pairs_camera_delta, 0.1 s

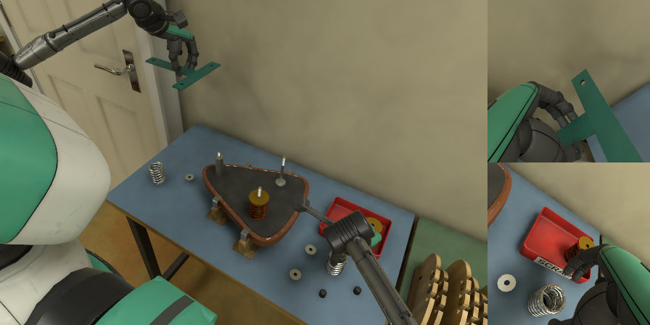R 225 199 707, -2 74 68, 66 -50 56, 61, tips 15 9 124, 24 84 125, 6 85 125, -10 40 66, -22 40 59. L -161 -253 840, -3 72 69, -53 57 -62, 24, tips 15 -28 124, 24 -67 125, 6 -67 125, -10 -43 56, -22 -42 51. Base. Camera 1514, 2 -73 -69

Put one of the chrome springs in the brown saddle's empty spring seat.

R: position x=-1 y=+2 z=+2 grip=+1 thumb thumb_x=+0 thumb_y=+0 thumb_z=+0 index index_x=+0 index_y=+0 index_z=+0 middle middle_x=+0 middle_y=+1 middle_z=+0 ring ring_x=+0 ring_y=+0 ring_z=+0 little little_x=+1 little_y=+0 little_z=+1 | L: position x=+0 y=-1 z=-1 grip=-15 thumb thumb_x=+3 thumb_y=-25 thumb_z=-8 index index_x=-2 index_y=+13 index_z=-4 middle middle_x=+0 middle_y=+12 middle_z=-5 ring ring_x=+0 ring_y=+0 ring_z=+0 little little_x=+1 little_y=+1 little_z=+1 | base forward=+0 left=+0 turn_left=+0.0
